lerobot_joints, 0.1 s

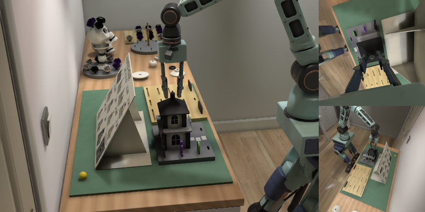R joints 3 17 -9 99 3 63 75, 492 -86 230, 1 0 -100, 100 3 1, 34. Torso joints 382. Base. Camera 639 1455 918, -6 -90 -43, -100 8 -4
{"j1.pos": 3.2, "j2.pos": 16.9, "j3.pos": -8.8, "j4.pos": 99.1, "j5.pos": 2.7, "j6.pos": 63.5, "j7.pos": 75.5, "grip.pos": 25, "t1.pos": 382.2, "forward.pos": 0.0, "left.pos": 0.0, "turn_left.pos": 0.0}

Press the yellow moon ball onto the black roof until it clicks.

{"j1.pos": 3.0, "j2.pos": 15.7, "j3.pos": -8.8, "j4.pos": 96.7, "j5.pos": 2.4, "j6.pos": 67.1, "j7.pos": 75.4, "grip.pos": 25, "t1.pos": 382.2, "forward.pos": 0.0, "left.pos": 0.0, "turn_left.pos": 0.0}
